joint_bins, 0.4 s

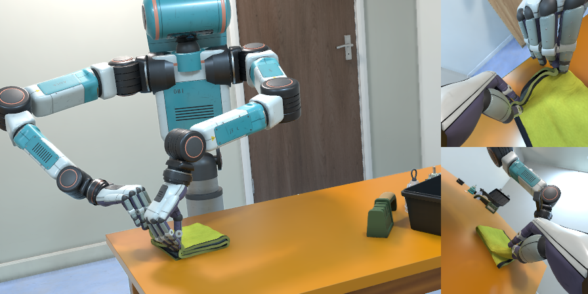R joints 87 61 -117 105 -146 -18 -145, 509 -122 53, 27 51 -82, 38 72 58, 0, tips 13 57 118, 23 60 122, 5 43 120, -12 48 120, -28 50 106. L joints 84 10 -91 64 81 -59 -9, 613 -65 34, -6 24 -97, -44 86 25, 1, tips 16 -37 123, 21 -54 121, 3 -52 125, -13 -48 119, -27 -50 106. Torso joints 316. Camera 1951 49 507, -98 1 -20, 3 99 -10

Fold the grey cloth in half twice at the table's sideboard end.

128 128 128 128 128 128 128 0 128 128 128 128 128 128 128 128 128 128 128 128 128 128 128 128 127 128 126 128 128 127 0 128 128 128 128 128 128 128 128 128 128 128 128 128 128 128 128
